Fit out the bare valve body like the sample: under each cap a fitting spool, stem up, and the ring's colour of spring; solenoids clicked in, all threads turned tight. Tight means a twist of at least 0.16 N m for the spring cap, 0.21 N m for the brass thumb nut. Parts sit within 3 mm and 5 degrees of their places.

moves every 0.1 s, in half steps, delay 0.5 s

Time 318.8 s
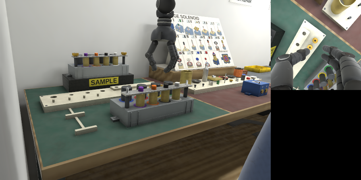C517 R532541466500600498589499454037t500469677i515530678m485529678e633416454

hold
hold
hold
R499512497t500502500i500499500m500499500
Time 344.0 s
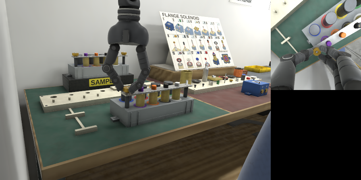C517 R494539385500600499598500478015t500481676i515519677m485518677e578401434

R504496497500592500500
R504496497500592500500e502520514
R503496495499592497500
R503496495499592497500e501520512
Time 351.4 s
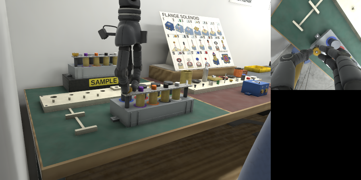C517 R494539384500600499538501593015t500480676i515518677m485518678e576392426

R500496500501596498500
R501496498501596498500
R500498500500596500500e503524520
R501498498500594500500
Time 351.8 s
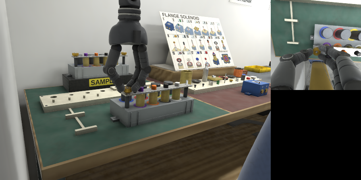C517 R494539385499600499590501543015t500480676i515518678m485518678e577397431

R501496498500594500500e502522517
R501496498500592500500
R501498498501592498500e502522517
R501498498499592497500
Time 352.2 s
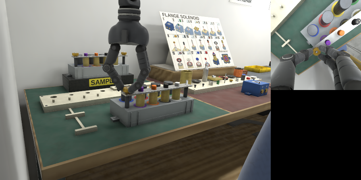C517 R494539385500600499595500470015t500480676i515518678m485517678e578402435

R502496496498592499500e503524515
R502496496500592500500
R502498496500592500500e503520513
R502496496500592500500
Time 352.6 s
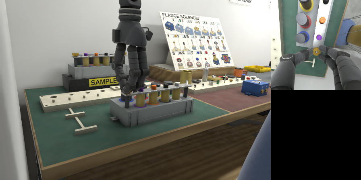C517 R494539386499600499551500414015t500480675i515518678m485518678e578407438

R502496496500594500500
R500498496500594500500e500524513
R500496496500592500500
R500496496500592500500e500518509
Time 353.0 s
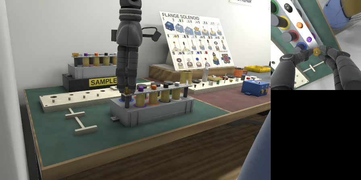C517 R495539386500600499483499402015t500480675i515518678m485518678e579411442

R500498496498592499500
R498496495498592499500e499522511
R498496495500592500500
R498498495500574500500
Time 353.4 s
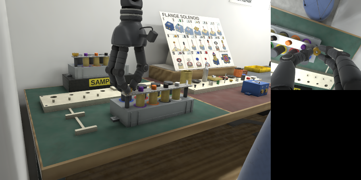C517 R495539386499600499422499437015t500480675i515518678m485518678e579416444

R497496496500536500500e501506503
R497496496
Rt500509497m500493498
Rt500510497i500493497
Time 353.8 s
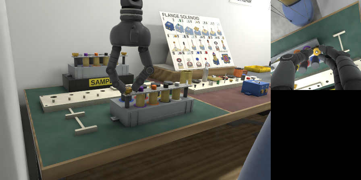C517 R495539385500600499400500503015t500480675i515518678m485518678e578420446

R499496497500500500500t500505499i500496499m500496499
R499494497t500501500i500499500m500499500
R499492497500488500500t500499500i500501500m500501500
R499490497500466500500t500498499i500503499m500503499
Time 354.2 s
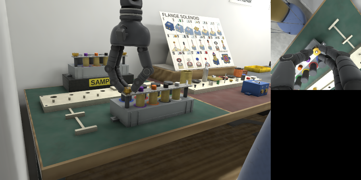C517 R495539385500600499407500537015t500480675i515518678m485518678e578421447

R499492497500444500500t500498499i500503499
R501496498502422501500e505484494
R500500500502410501500i500503500m500503500
R500498500500406500500t500499501i500502501m500503501e505484494
R500498500500404500500t500498501i500502501
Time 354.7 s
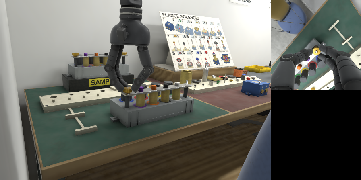C517 R495538385500600499405500530017t500479676i515519678m485519678e578421447

R498498499500406500500e503482490
R498498499500406500500
R498498499502404501500e501482489
R499498497502404501500
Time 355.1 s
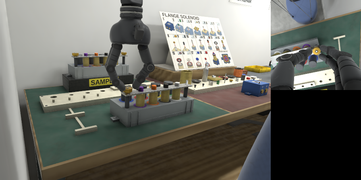C517 R495538385500600499405499470022t500477675i515522677m485522677e579418445

R497498496500406500500e501482489
R496498498500406500500
R496498498500404500500e499482488
R497498496500406500500
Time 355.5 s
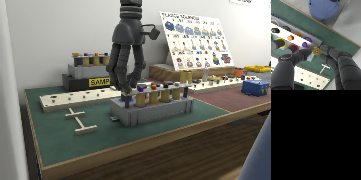C517 R495538386500600499449499414025t500476676i515523678m485523678e579413443

R497498494502406501500e497480487
R497498496502406501500
R497498496500404500500e500480487
R499498497500404500500
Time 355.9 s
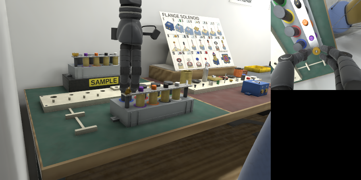C517 R495538386500600499520499402025t500475676i515523678m485523678e579409440

R500498496500406500500e500480487
R498498495500408500500
R498498495500406500500e499480484
R500498496500404500500
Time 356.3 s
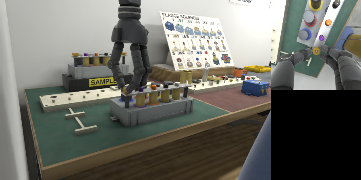C517 R494538385500600499580500440025t500475676i515523678m485523678e578404437

R500498496499406502500
R500500496499406502500e499480484
R502502496500410500500
R500502496502422501500
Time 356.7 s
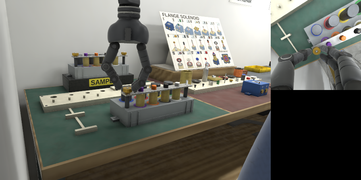C517 R494538385500600499600500509025t500475676i515523678m485523678e578399433

R500504496502444501500
R502502496500474500500
hold
R499498497
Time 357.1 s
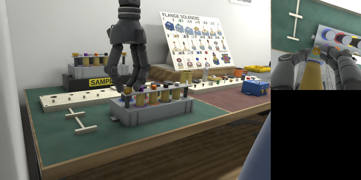C517 R494538385500600499569501573025t500475676i515523678m485523678e577394428

hold
hold
Rt500503500i500496500m500497500
R499498497500502500500t500504500i500495500m500495500
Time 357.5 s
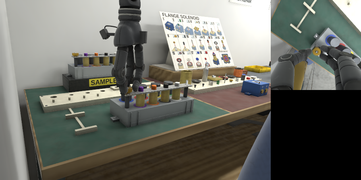C517 R494539384500600499540501591025t500475676i515523678m485523678e576392426

R499498497500504500500t500504500i500495500m500495500
R499498497500506500500t500504500i500495500m500495500
R499498497500508500500t500499500i500499500m500495500
R499498497500510500500t500509497i500492497m500493497
R499498497500518500500t500519492i500485494m500486494
R499498497500532500500t500527487i500479491m500480491e498506504
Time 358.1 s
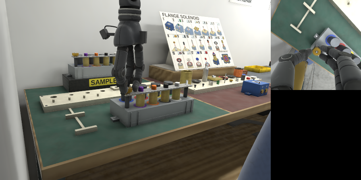C517 R494539384500600499541501591021t500478676i515521678m485521678e577392426

R498498499501560498500
R498496499501584498500t500526488i500479491m500480491
R498496499500594500500t500525488e505524521
R500496500502596501500
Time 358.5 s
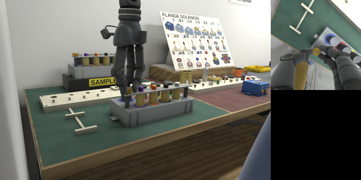C517 R494539385500600499547501588017t500479676i515519678m485518679e577393427

R500496500500596500500
R500496500500596500500e503524520
R501496498501594498500
R501496498501596498500
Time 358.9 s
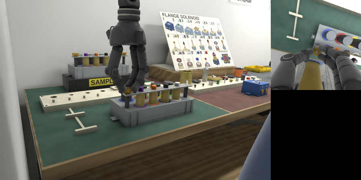C517 R494539385500600499580501560013t500482675i515517678m485517678e577396429

R501496498500596500500e503524520
R503496499500596500500
R503496499498596499500e505522516
R504496497499596497500
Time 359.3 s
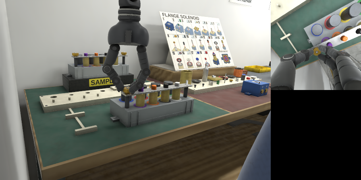C517 R494539385499600499600501491013t500482675i515517678m485517678e578401434

R504496497501596498500
R504496497500594500500e502526517
R503496495498592499500
R503496495498592499500e503520513
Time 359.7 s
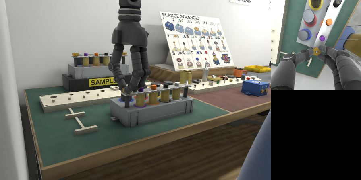C517 R494539386499600500567500426013t500482675i515517678m485517678e578406438

R503496495500592500500
R503496495500586500500
R500496496498564499500
R500496496498544499500e500508504
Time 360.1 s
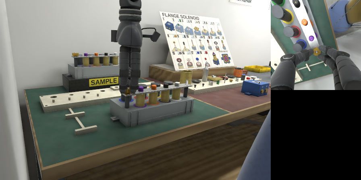C517 R495539386499600500500500400013t500482675i515517678m485517678e579410441

R500496496500536500500
R500496496500536500500
R500496496500536500500
R500496496500536500500
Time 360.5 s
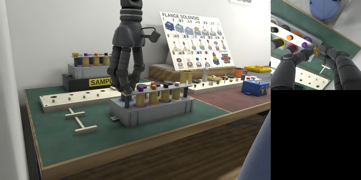C517 R495540386499600500436499423013t500482675i515517678m485517678e579415444

R500496496500536500500
R500496496500534500500
R500496496500534500500e502504501
R498496495500536500500
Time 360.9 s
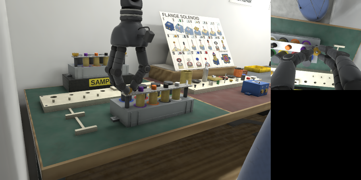C517 R495540386500600499415499447013t500482675i515517678m485517678e579416444

R498496495500536500500
R498496495500536500500
R497494496500536500500
R497496496500532500500
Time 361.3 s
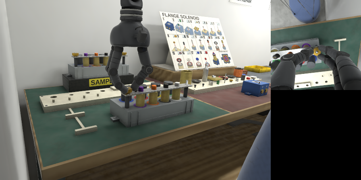C517 R495540385500600499404500472013t500482675i515517678m485517678e578419446

R497496496500524500500
R497496496500518500500
R499498497500494500500
hold
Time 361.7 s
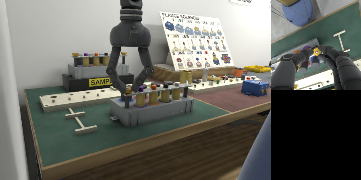C517 R495540385500600499400500499013t500482675i515517678m485517678e578420446

hold
hold
hold
R499500497502506501500
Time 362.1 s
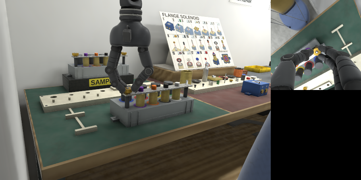C517 R495539385501600499402501518013t500482675i515516678m485518678e578421446

R499502497500510500500
R499502497500510500500e504496500
R499502497500510500500e504484493
R499502497500508500500e504490497
Rt500524489m500478491
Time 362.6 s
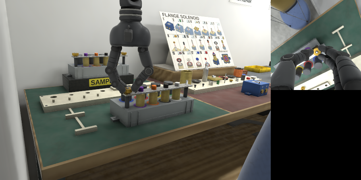C517 R496540385501600499401501512012t500482675i515517678m485517678e578421446

hold
hold
R499498497500500500500
hold
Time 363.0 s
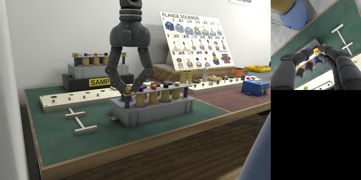C517 R496540385501600499402501519013t500482675i515516678m485518678e578419445

hold
hold
R499498497500500500500
hold
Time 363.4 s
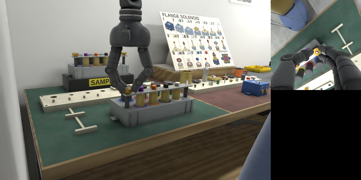C517 R496540385501600499402501519013t500482675i515516678m485518678e578419445

hold
hold
Rt500517493i500486494m500484494
R499500497502504501500t500505498i500496498m500495498
R499502497501506503500t500499500i500501500m500501500
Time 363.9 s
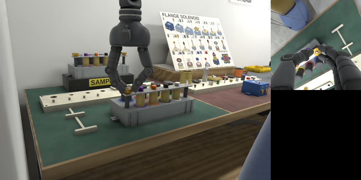C517 R495539385501600499402502518013t500482675i515516678m485518678e578419445

Rt500498500i500502500m500502500
Rt500497500i500503500m500503500
Rt500496500i500506500m500505500
Rt500493500i500508500m500507500
Rt500493501i500509500m500505500
Rt500493501i500504500
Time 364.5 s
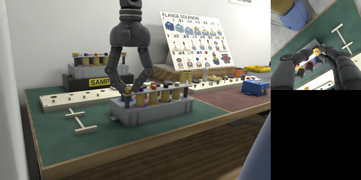C517 R495540385500600499402500520016t500480676i515518678m485519678e578419445

Rt500497501
R499494497t500501500i500499500
R500478500
R503464508500494500500
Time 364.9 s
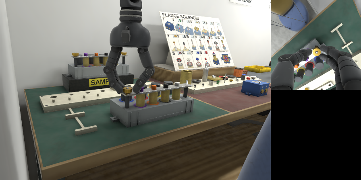C517 R495540385500600499402500520027t500475676i515524678m485525678e578419445

R513468536501478498500
R522478561501460498500e555480511
R524488571500444500500
R522494570502430501500
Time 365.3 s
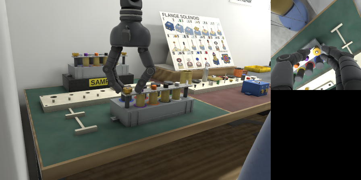C517 R495539385500600499402500520033t500471677i515527678m485526678e578419445

R522496566502424501500e549476501
R522496563503422499500e547464493
R520496562503422499500e544478498
R521498565501422498500e543490504
